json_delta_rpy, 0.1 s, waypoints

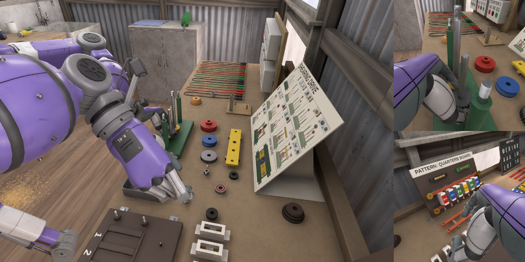R 603 -156 239, 54 18 -82, 31 -95 0, 25, tips 16 19 106, 16 74 108, 6 44 74, -10 40 66. L 550 251 59, 56 -13 -82, -22 -97 0, 25, tips 15 -19 124, 15 -74 125, 6 -43 71, -10 -40 64. Base. Camera 606 -421 529, 5 82 -58, 100 -6 0

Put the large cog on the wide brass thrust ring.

{"right": {"position": {"x": -0.1, "y": -0.5, "z": 0.8}, "rotation": {"roll": -0.1, "pitch": -0.2, "yaw": -0.8}, "thumb": {"thumb_x": 0.1, "thumb_y": -1.0, "thumb_z": -0.1}, "index": {"index_x": 0.2, "index_y": -0.7, "index_z": -0.1}, "middle": {"middle_x": 0.2, "middle_y": -0.1, "middle_z": 0.2}, "ring": {"ring_x": 0.0, "ring_y": 0.0, "ring_z": 0.1}}, "left": {"position": {"x": -20.0, "y": 1.2, "z": 20.0}, "grip": 0.27, "thumb": {"thumb_x": -0.3, "thumb_y": 0.1, "thumb_z": 0.0}, "index": {"index_x": 0.0, "index_y": -0.4, "index_z": 0.0}, "middle": {"middle_x": 0.0, "middle_y": -0.4, "middle_z": 1.9}, "ring": {"ring_x": 0.0, "ring_y": -0.1, "ring_z": 2.3}}, "base": {"forward": 0.3, "left": 0.3, "turn_left": 0.0}}
